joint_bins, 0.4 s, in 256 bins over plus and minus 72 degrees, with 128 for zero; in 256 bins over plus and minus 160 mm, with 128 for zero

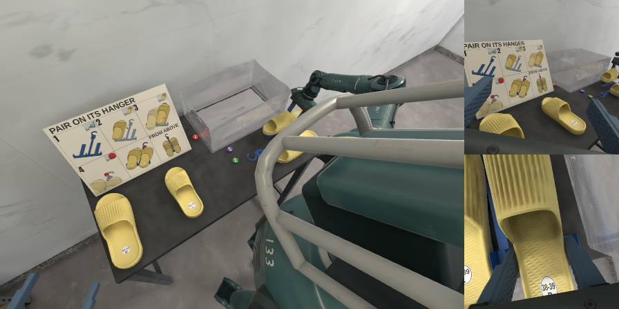R joints 70 93 -103 69 -50 64 -107, 304 -608 59, 15 35 -92, 92 -40 0, 52. L joints 10 28 37 108 -72 93 -55, 417 323 313, 48 -87 -7, -87 -47 -12, 110. Torso joints 428. Base. Camera 151 150 830, 29 -46 -84, -81 -58 4

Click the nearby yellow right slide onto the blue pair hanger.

128 128 128 129 128 127 129 101 128 128 128 128 128 128 128 255 128 128 128 128
